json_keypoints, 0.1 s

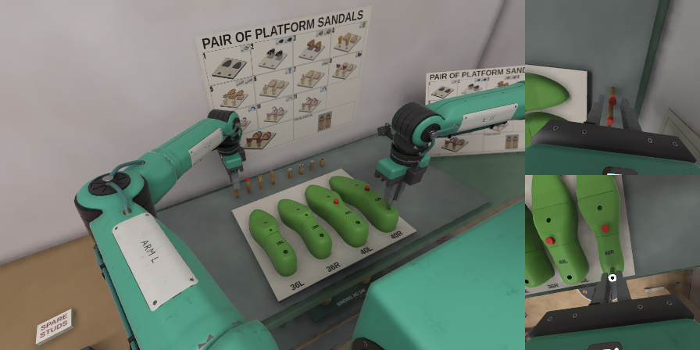R 403 -212 127, 1 0 -100, -3 -100 0, 14. L 723 109 79, 0 0 -100, 100 -7 0, 31. Base. Camera 84 257 614, 73 -28 -62, -42 -90 -8
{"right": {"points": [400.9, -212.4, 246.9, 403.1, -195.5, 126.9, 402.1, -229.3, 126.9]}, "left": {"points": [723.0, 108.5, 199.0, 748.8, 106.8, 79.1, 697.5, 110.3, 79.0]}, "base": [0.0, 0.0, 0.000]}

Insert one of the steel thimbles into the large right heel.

{"right": {"points": [400.0, -212.3, 243.0, 404.5, -203.2, 123.1, 398.4, -222.3, 123.0]}, "left": {"points": [723.1, 109.6, 199.2, 733.6, 109.0, 79.2, 713.2, 110.3, 79.2]}, "base": [0.0, 0.1, 0.000]}
